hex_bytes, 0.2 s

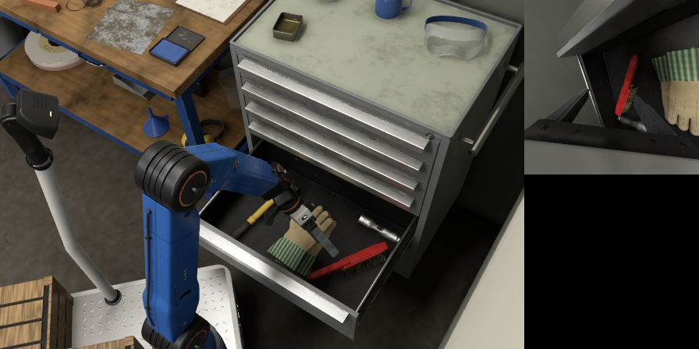R 54 1530 777, 54 75 -38, -34 61 71, 107. Camera 2080, -8 82 56, 100 9 0

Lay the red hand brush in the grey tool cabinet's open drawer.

7AA6E46798037D47DF003
